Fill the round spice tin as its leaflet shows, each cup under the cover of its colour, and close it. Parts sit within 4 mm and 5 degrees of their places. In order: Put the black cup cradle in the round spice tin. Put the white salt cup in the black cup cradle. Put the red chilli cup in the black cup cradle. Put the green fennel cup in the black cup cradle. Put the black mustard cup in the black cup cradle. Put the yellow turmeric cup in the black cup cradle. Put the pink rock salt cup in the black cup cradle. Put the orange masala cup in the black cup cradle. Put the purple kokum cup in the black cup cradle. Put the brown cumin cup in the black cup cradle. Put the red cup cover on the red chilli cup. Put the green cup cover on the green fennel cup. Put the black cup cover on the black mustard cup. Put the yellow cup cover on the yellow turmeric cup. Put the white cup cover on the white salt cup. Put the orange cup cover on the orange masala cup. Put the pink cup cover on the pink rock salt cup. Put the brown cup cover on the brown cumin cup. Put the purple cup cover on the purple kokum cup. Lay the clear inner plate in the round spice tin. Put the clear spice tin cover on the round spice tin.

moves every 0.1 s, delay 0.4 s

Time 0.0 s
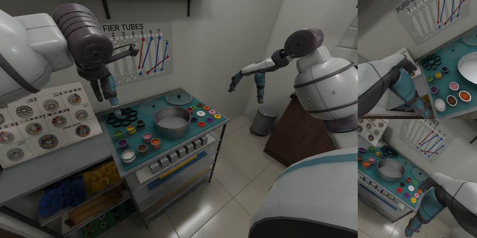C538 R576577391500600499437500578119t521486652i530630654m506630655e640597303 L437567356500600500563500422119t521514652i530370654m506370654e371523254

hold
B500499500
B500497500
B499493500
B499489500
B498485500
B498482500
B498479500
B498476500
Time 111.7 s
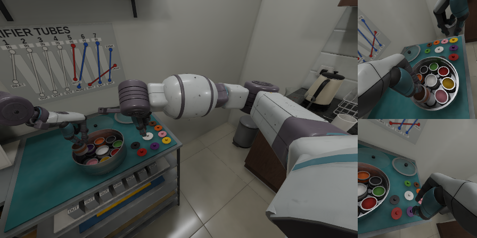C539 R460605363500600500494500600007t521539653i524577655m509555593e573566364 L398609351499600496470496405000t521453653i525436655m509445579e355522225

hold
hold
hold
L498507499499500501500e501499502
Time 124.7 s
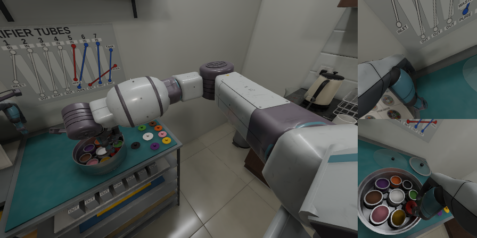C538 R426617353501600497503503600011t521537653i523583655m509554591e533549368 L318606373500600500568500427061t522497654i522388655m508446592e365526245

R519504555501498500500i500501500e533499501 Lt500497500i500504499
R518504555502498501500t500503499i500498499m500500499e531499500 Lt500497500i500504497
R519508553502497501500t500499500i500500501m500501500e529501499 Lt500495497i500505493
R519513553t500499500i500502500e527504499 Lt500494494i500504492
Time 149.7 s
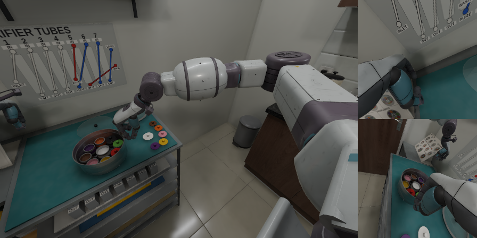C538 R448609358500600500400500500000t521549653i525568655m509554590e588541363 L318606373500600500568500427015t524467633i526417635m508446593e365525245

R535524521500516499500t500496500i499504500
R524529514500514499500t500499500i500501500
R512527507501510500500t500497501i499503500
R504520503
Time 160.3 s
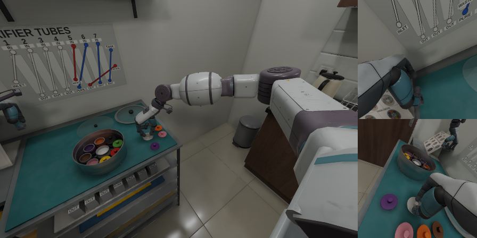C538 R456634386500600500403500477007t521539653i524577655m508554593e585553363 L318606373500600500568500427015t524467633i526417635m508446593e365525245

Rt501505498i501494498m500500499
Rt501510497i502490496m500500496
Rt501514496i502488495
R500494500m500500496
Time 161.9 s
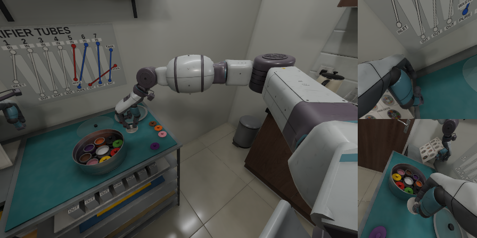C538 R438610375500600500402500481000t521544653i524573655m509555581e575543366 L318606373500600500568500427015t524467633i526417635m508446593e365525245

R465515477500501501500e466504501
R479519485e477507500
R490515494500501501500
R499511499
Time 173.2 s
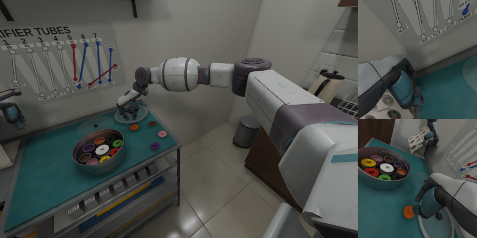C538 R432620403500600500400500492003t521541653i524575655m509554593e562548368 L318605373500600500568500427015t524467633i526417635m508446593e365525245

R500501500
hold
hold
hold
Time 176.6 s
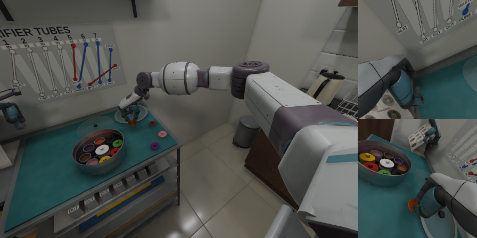C538 R431621403499600500400499490000t521543653i524572655m509555580e561550368 L318605373500600500568500427015t524467633i526417635m508446593e365525245

R463496459499494500500e472497500
R464499459500494500500e469499500
R466501460500494500500e470501499
R470504465500495500500e474502498
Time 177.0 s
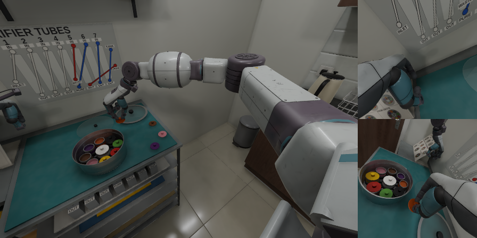C538 R420609390500600500402500481000t521543653i524572655m509556578e555544369 L318605373500600500568500427015t524467633i526417635m508446593e365525245

R477510476499495501500e479505498
R487522485499496501500
R496523494
R499514499
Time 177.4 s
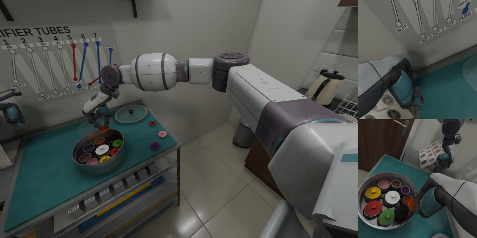C538 R406609374500600500404500473000t521543653i524572655m509556578e543543369 L318606373500600500568500427015t524467633i526417635m508446593e365525245

R500506500
R500503499
R500500500
R500501500
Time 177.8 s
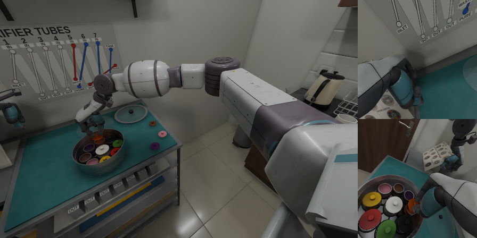C539 R401615368499600499405499469000t521543653i524572655m509556578e536547368 L318605373500600500568500427015t524467633i526417635m508446593e365525245

hold
hold
hold
hold
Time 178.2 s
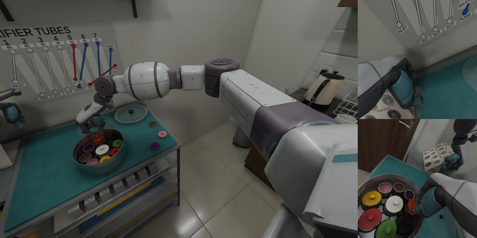C538 R400617368499600499405499469000t521543653i524572655m509556578e536548369 L318605373500600500568500427015t524467633i526417635m508446593e365525245

R498506502
R496511504500500501500
R497513504
R498510503
R500509501
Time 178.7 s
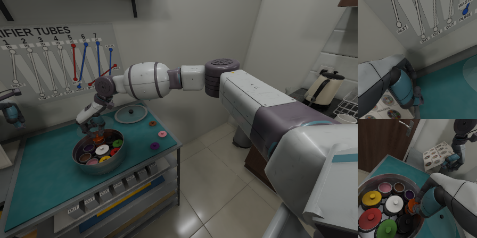C538 R400617368499600499405499469000t522543653i524572655m509556578e536548369 L318605373500600500568500427015t524467633i526417635m508446593e365525245

R500508499
hold
R500502500
hold
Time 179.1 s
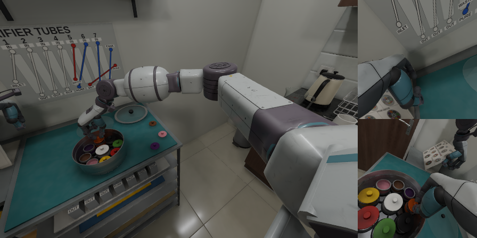C539 R399622370498600499405498469000t521543653i524572655m509556578e535551368 L318605373500600500568500427015t524467633i526417635m508446593e365525245

hold
Rt501506498i501494498
Rt499500500i500499500
Rt500499500i500501500
hold
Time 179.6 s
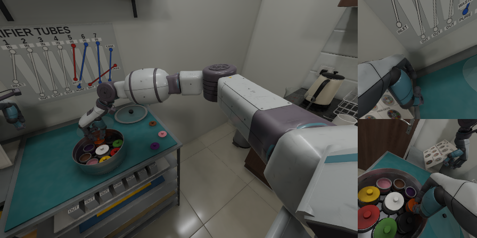C538 R399624370498600499405498469000t521543653i524572655m509556578e535552368 L318605373500600500568500427015t524467633i526417635m508446593e365525245

Rt500499500i500501500
Ri500501500
Rt500496500i499504500
Rt500495500
Rt501495500
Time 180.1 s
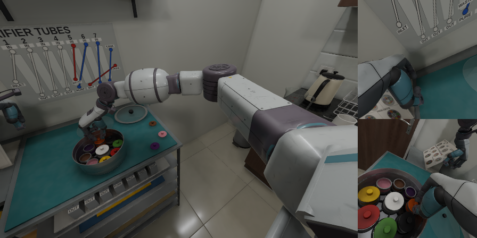C538 R399623370498600499405498469003t521542653i524574655m509556578e535552368 L318605373500600500568500427015t524467633i526417635m508446593e365525245

Rm500500502
R500493500t501500500e499493501
R501482500t500501500m500499508e502487501
R508473502500502500500m500500506
R522474506500504500500m500497506
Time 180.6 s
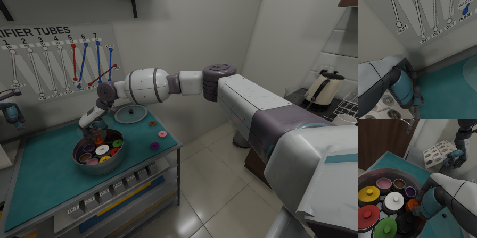C538 R399624370498600499405498469009t521537653i523578655m509556578e535552368 L318605373500600500568500427015t524467633i526417635m508446593e365525245

R537481510500506500500m500498505
R548489514500508500500m500498505e549489502
R553495514500508499500m500500503e552490500
R554498514500508499500m500501502e553493497
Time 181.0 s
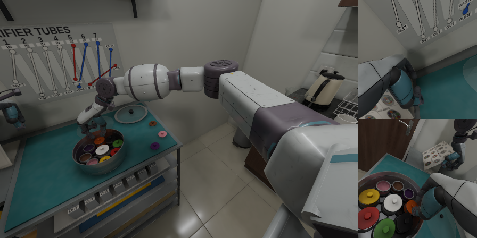C538 R400618370498600499405498470009t522537653i523578655m509555585e537548368 L318605373500600500568500427015t524467633i526417635m508446593e365525245

R553501514499508499500t499501500m500501502e553497494
R552501515499508499500e551497492
R553504515499508499500t500501500m499501502e551499490
R553504515500508499500e550500488
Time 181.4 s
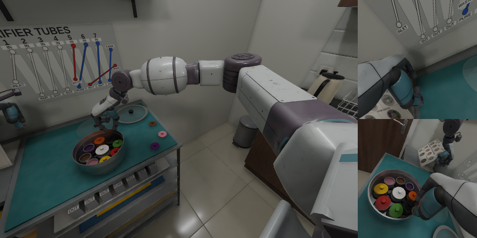C538 R415612374498600500402498478008t522537653i523578655m509552590e555543369 L318606373500600500568500427015t524467633i526417635m508446593e365525245

R553504515500508499500e548500486
R552506514500508499500e547500484
R552510514500508499500e544502483
R551513514500508499500e541504482
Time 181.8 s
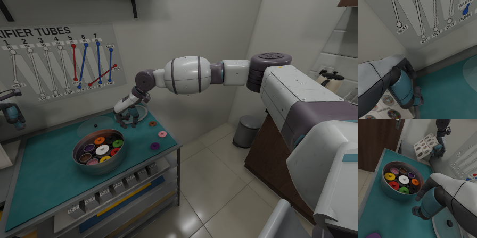C538 R440613380499600500400499491007t521538653i523578655m509553592e577543366 L318606373500600500568500427015t524467633i526417635m508446593e365525245

R543519512499507499500i500499500e534504484
R530524509499506500500
R517524505500504500500
R506518502
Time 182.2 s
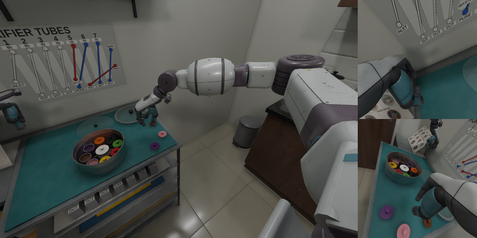C538 R459615385499600501400499501008t521538653i523578655m508554593e596543359 L318605373500600500568500427015t524467633i526417635m508446593e365525245

R501510500
R500505500500500499500
hold
R500500500
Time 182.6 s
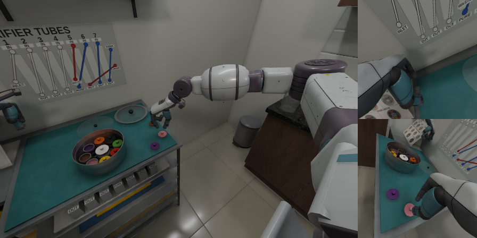C538 R475624390499600500401499511007t521538653i523577655m508554593e607545354 L318605373500600500568500427015t524467633i526417635m508446593e364525245

hold
hold
hold
R500509500
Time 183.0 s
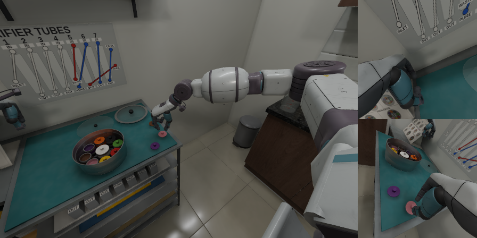C538 R476626390500600500401500512007t521538653i523577655m508554593e607546354 L318605373500600500568500427015t524467633i526417635m508446593e365525245

R501516501
R501518501
R500512501
R500507500
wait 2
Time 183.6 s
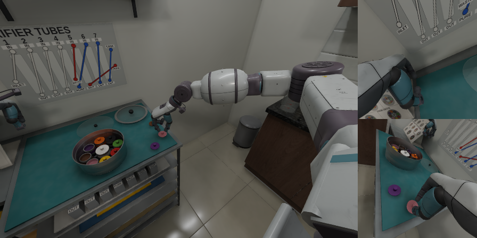C538 R476630390500600500401500511007t521538653i523577655m508554593e606547354 L318605373500600500568500427015t524467633i526417635m508446593e365525245

Rt500503500i501495500
Rt500504500i501494500
Rt500504500i501494500
R500501500t500504500i500499499
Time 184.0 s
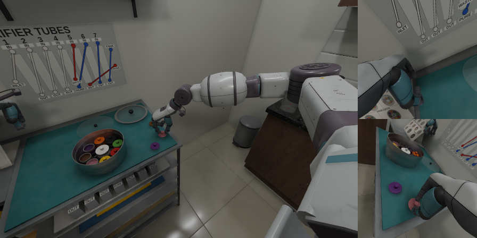C538 R476633390500600500401500511007t521538653i523577655m508554593e606548354 L318605373500600500568500427015t524467633i526417635m508446593e365525245

Rt500501500i500496499
Rt500505499i501492498m500500498
Rt501509497i502488496m501499496
Rt501511497i502487496
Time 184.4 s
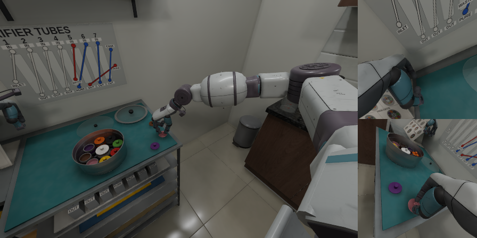C538 R476633390500600500401500511002t522541653i524573656m508554593e606548354 L318605373500600500568500427015t524467633i526417635m508446593e365525245

R499493499t501512496i502487496m500500496
R498479498m500500496
R490466493500501500500m500500496e499488501
R479460484m500500496e491486505
R467463475500501500500e483488509
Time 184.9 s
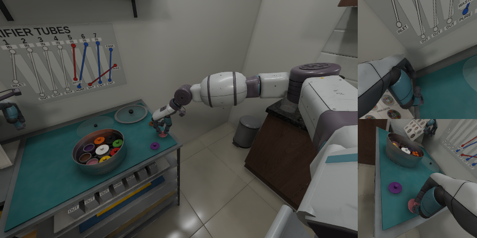C538 R476633390500600500401500511000t521542653i524571655m509553589e606548354 L318605373500600500568500427015t524467633i526417635m508446593e365525245

R460472469500501500500m500500496e475492512
R456480468500502500500e469493514
R454485466m500500497e464494515
R454489465499501500500m500501498e461495515
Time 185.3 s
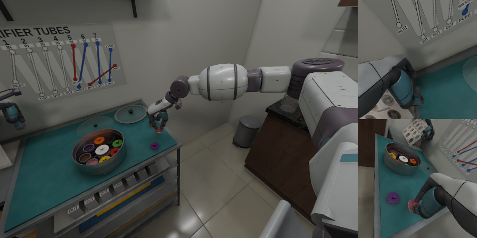C538 R472621387500600500401500512000t521542653i524571655m509554585e605544355 L318605373500600500568500427015t524467633i526417635m508446593e365525245

R454492465500501500500e458496514
R453494465500502500500m500502498e455496513
R453496465e453497512
R453498465500501501500e450499510
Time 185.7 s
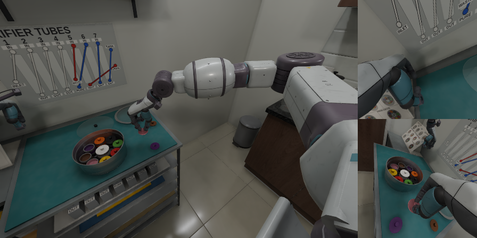C538 R452612372500600500401500515000t521542653i524571655m509554581e593541360 L318606373500600500568500427015t524467633i526417635m508446593e365525245

R454499465500501501500e450500508
R453499465500502501500e448500506
R454505464e446502504
R458510468500501500500
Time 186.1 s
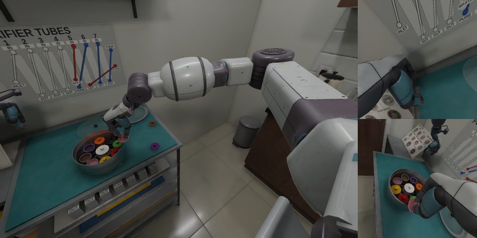C538 R433609358500600500401500517001t521542653i524571655m509556579e574539366 L318606373500600500568500427015t524467633i526417635m508446593e365525245

R467516475500501500500
R479520485
R491516493
R499510499
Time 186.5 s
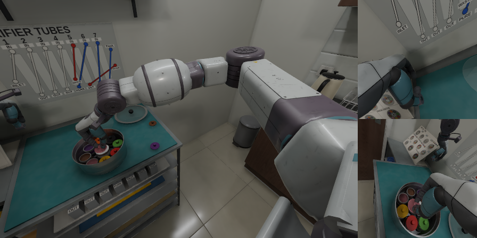C538 R413610344500600500402500519001t521542653i524571655m509556578e553539369 L318605373500600500568500427015t524467633i526417635m508446593e365525245

hold
R501502500
R500501500
hold
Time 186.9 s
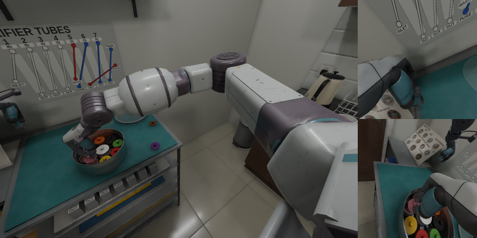C538 R406616338500600500402500520001t521542653i524571655m509556578e541543369 L318605373500600500568500427015t524467633i526417635m508446593e365525245

hold
hold
R498504499
R497508497
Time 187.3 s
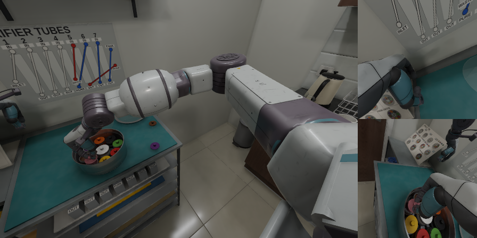C538 R406617339500600500402500520001t521542653i524571655m509556578e541544369 L318605373500600500568500427015t524467633i526417635m508446593e365525245

R497511497
R499509499
R500508500e499500500
R500507500
R500505500
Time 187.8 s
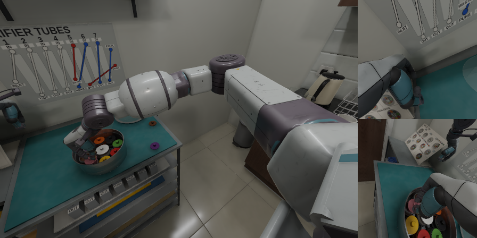C538 R405619338500600500402500520001t521542653i524571655m509556578e540545369 L318605373500600500568500427015t524467633i526417635m508446593e365525245

hold
hold
hold
Rt501506498i501494498
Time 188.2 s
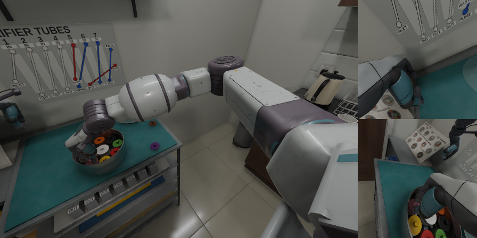C538 R405622338500600500402500520001t521542653i524571655m509556578e539546369 L318605373500600500568500427015t524467633i526417635m508446593e365525245

Rt500499500i500499500
Ri500501500
hold
Rt500500499i500501500
Rt500499500i500501500
Rt500495500i499505500m500500501
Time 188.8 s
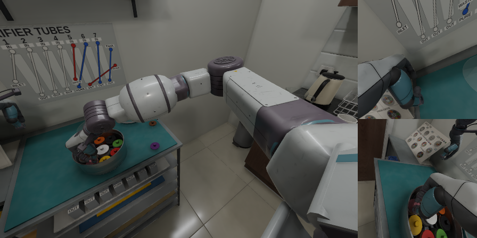C538 R405623338500600500402500520003t521540653i524571655m509556578e539547369 L318605373500600500568500427015t524467633i526417635m508446593e365525245

Ri499508499m500500502
Ri499506499m500498508
Rt501500500i500503500m500499506
R500494500t501502500m500499509
R500483500500501500500i500499500m500500506
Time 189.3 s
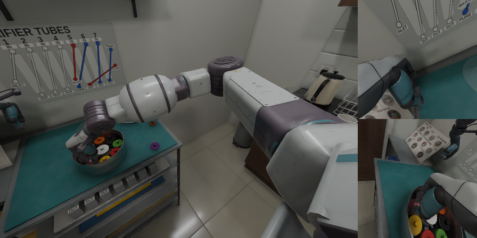C538 R405623338500600500402500520006t521539653i524574655m509556579e539547369 L318605373500600500568500427015t524467633i526417635m508446593e365525245

R505476508501503500500i500499500m500500506
R514477521501507500500
R524484533500510500500i500499500m500500502e529490501
R530489542499512500500t500504499i500495499m500500499e535492500
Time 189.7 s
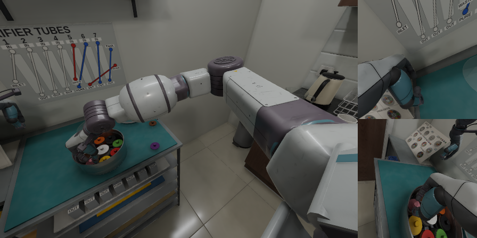C538 R405622338500600500402500520010t521536653i523580655m509554586e540546369 L318605373500600500568500427015t524467633i526417635m508446593e365525245

R532493546499513500500t500500501i500499500m500500501e536494499
R533497547500513500500i500501500e535498498
R532498546500513499500e534499498
R532498546500513499500i500501500e532499497
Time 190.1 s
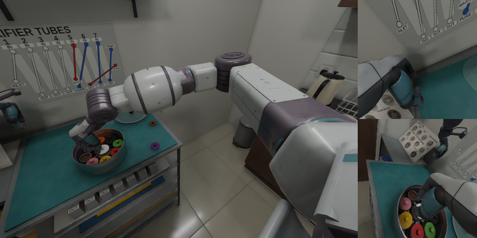C538 R410614345500600500404500528009t522538653i523579655m509554592e547542369 L318605373500600500568500427015t524467633i526417635m508446593e365525245

R532499546500513500500e530500496
R532499547501513500500t500500499e529500495
R533501547501513500500t500501499e526500495
R532502547501513499500e524500495
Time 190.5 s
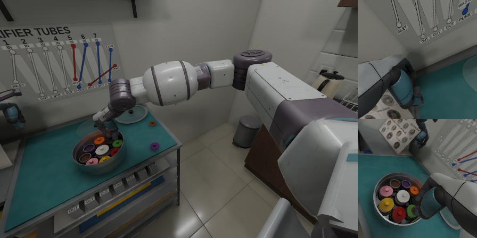C538 R422612362499600500410500543008t522538654i523578655m509554593e561541368 L318606373500600500568500427015t524467633i526417635m508446593e365525245

R532505547500513499500e522502495
R531505547500513500500e520502495
R532511545500513500500e518505495
R531515544501513500500t500504499i500496499m500500498e514505496
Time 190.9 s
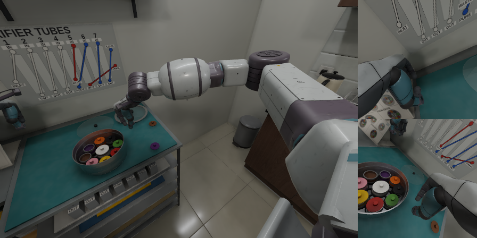C538 R437612383499600500421500561008t522538653i524578655m509554593e574541366 L318605373500600500568500427015t524467633i526417635m508446593e365525245

R526519537501512500500t500499500i500499500m499500500
R518526526501510499500t500503499i500497499m500500499
R509524514501506499500t500506499i501494499m500500496
R502518505500503500500t500508498i501493498
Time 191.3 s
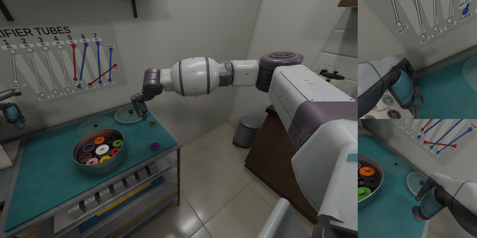C538 R450614402500600499433500575007t522538653i524578655m509554593e582542364 L318606373500600500568500427015t524467633i526417635m508446593e365525245

R500510501m500500496
Rt500494502i499506502m500500503
R500502499m500500503
hold
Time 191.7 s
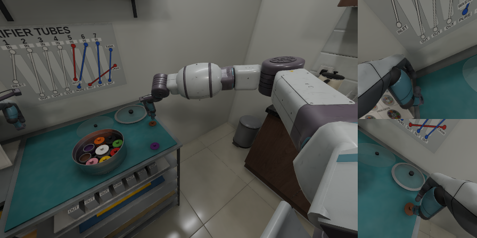C538 R458624413500600500444500583002t522542652i524574654m509554591e584546363 L318605373500600500568500427015t524467633i526417635m508446593e365525245

Rm500500502
hold
hold
R501508499
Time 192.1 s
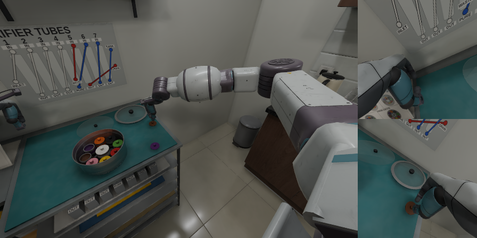C538 R459626414500600500445500584003t522541653i524576655m509554591e584547364 L318605373500600500568500427015t524467633i526417635m508446593e365525245

R501516498
R501519498
R500514500e497502501
hold
R500501500
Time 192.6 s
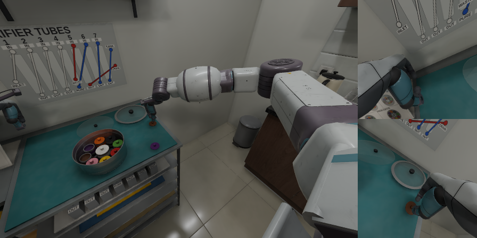C538 R459627414500600500445500584006t522539653i523577655m509554593e584547364 L318606373500600500568500427015t524467633i526417635m508446593e365525245

hold
Rt500505500i501496500
R500501500t500506500i501494500
Rt500506500i501494500
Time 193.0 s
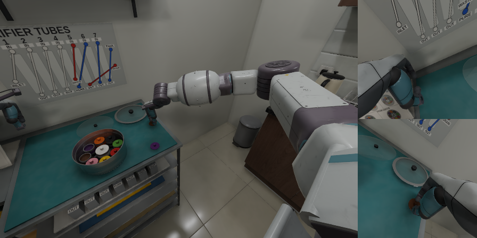C538 R459633413500600500445500584007t522538654i523577655m509554593e583548364 L318605373500600500568500427015t524467633i526417635m508446593e365525245

Ri500498500
Rt500505498i500495498
Rt500509497i501490497m500500496
Rt501512496i502487496
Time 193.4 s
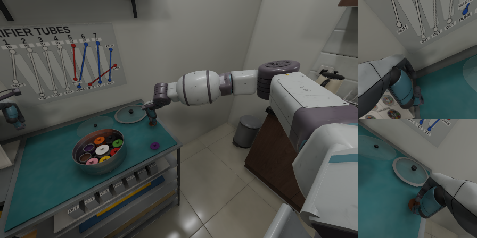C538 R459633413500600500445500584004t522541654i524576655m509554593e583548364 L318605373500600500568500427015t524467633i526417635m508446593e365525245

Rm500500496
R500494499t501513496i502487496m500500496
R498482498m500500496
R492468493m500500496
R484461483500501500500t502512496m500500496
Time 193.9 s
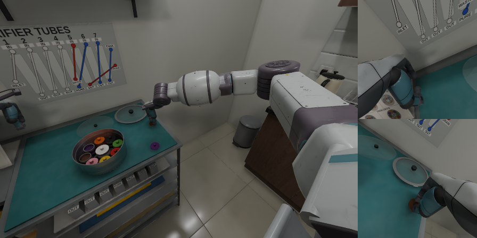C538 R459633413499600500445500584000t521544653i524573655m509554590e583548364 L318605373500600500568500427015t524467633i526417635m508446593e365525245

R474463472e483486505
R468471465500502499500m500500496e475487507
R464479462e471490507
R463485461500501499500e467494507
